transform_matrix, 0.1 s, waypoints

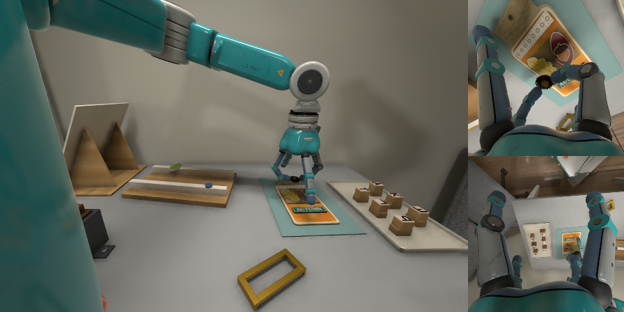R 418 -32 1057, 0 0 -100, 0 100 0, 126, tips 0 -73 123, 72 0 123, 0 72 123, -72 0 123. L 487 256 855, 2 2 -100, 78 -62 1, 22, tips 0 18 111, 86 0 117, 0 -18 111, -84 0 118. Head 49 19. Camera 138 71 1043, 62 72 -33, 76 -65 0
right matrix: -1.000 0.000 -0.001 0.418 0.000 1.000 0.001 -0.032 0.001 0.001 -1.000 1.057; gripper: 0.126; thumb: 0.000 -0.073 0.123; index: 0.072 0.000 0.123; middle: 0.000 0.072 0.123; ring: -0.072 0.000 0.123
left matrix: 0.623 0.782 0.021 0.487 0.782 -0.624 0.016 0.256 0.026 0.007 -1.000 0.855; gripper: 0.022; thumb: 0.000 0.018 0.111; index: 0.086 0.000 0.117; middle: 0.000 -0.018 0.111; ring: -0.084 0.000 0.118
head: 0.861 0.332

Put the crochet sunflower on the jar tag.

right matrix: -1.000 0.000 -0.002 0.418 0.000 1.000 0.001 -0.032 0.002 0.001 -1.000 1.057
left matrix: 0.624 0.781 0.022 0.487 0.781 -0.624 0.015 0.257 0.025 0.008 -1.000 0.840; gripper: 0.007; thumb: 0.000 0.015 0.109; index: 0.088 0.000 0.116; middle: 0.000 -0.013 0.109; ring: -0.083 0.000 0.118
